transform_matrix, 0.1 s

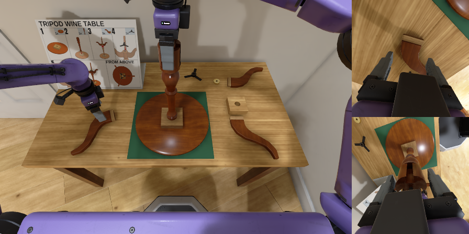R 498 16 350, 0 0 -100, -100 8 0, 79. L 510 314 68, 0 0 -100, -90 -43 0, 80. Base. Head 0 58. Camera 119 0 639, 53 0 -85, 0 -100 0
right matrix: -0.085 -0.996 -0.001 0.498 -0.996 0.085 -0.004 0.016 0.004 0.000 -1.000 0.350; gripper: 0.079
left matrix: 0.431 -0.902 0.000 0.510 -0.902 -0.431 -0.001 0.314 0.001 0.001 -1.000 0.068; gripper: 0.080
base: 0.000 0.000 0.000
head: 0.001 1.011

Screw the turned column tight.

right matrix: 0.487 -0.874 0.002 0.498 -0.874 -0.487 -0.004 0.015 0.004 0.000 -1.000 0.350
